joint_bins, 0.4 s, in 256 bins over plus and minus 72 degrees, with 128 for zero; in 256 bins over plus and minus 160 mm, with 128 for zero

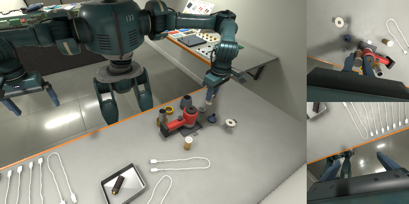R joints 124 83 -111 126 -79 98 -137, 332 -347 267, 0 0 -100, 0 -100 0, 110. L joints 93 60 -93 102 -89 90 -123, 456 303 200, 0 1 -100, 26 -97 -1, 25. Torso joints 429. Base. Camera 824 -105 642, -67 26 -69, 37 93 -1

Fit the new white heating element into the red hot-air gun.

128 128 128 128 128 128 128 255 126 119 127 140 126 125 149 32 128 128 128 128
